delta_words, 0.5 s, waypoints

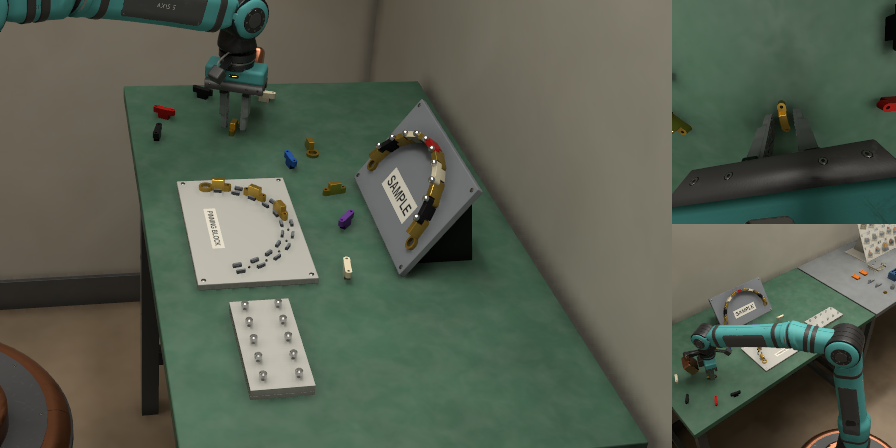R -106 1006 1917, 0 100 0, -99 0 15, 26. Camera 1027, 5 54 84, 100 -9 0

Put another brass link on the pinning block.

R up 3 close 26
